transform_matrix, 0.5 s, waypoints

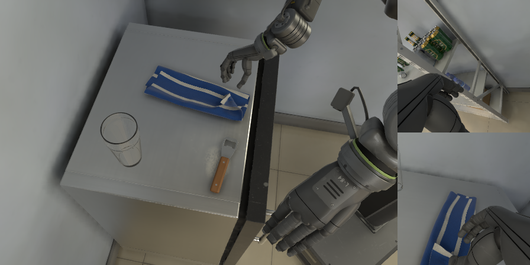R 365 -446 89, 38 23 -90, 38 -92 -7, 28, tips 12 19 104, 18 60 105, 3 59 105, -10 60 103, -23 61 92. L 564 -72 319, 0 0 -100, -100 0 0, 81, tips 13 10 103, 18 -89 104, 3 -90 105, -11 -90 102, -24 -88 86. Camera 758 -43 775, -29 -41 -87, -83 56 1
right matrix: 0.843 0.381 0.379 0.365 0.315 -0.922 0.225 -0.446 0.436 -0.070 -0.897 0.089; gripper: 0.028; thumb: 0.012 0.019 0.104; index: 0.018 0.060 0.105; middle: 0.003 0.059 0.105; ring: -0.010 0.060 0.103; little: -0.023 0.061 0.092
left matrix: 0.001 -1.000 -0.002 0.564 -1.000 -0.001 0.002 -0.072 -0.002 0.002 -1.000 0.319; gripper: 0.081; thumb: 0.013 0.010 0.103; index: 0.018 -0.089 0.104; middle: 0.003 -0.090 0.105; ring: -0.011 -0.090 0.102; little: -0.024 -0.088 0.086

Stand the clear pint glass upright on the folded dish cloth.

right matrix: 0.850 0.401 0.342 0.366 0.343 -0.913 0.219 -0.445 0.400 -0.069 -0.914 0.091; gripper: 0.030; thumb: 0.012 0.016 0.104; index: 0.018 0.062 0.105; middle: 0.003 0.062 0.105; ring: -0.010 0.063 0.103; little: -0.023 0.065 0.092
left matrix: 0.001 -1.000 -0.001 0.564 -1.000 -0.001 0.001 -0.072 -0.001 0.001 -1.000 0.319
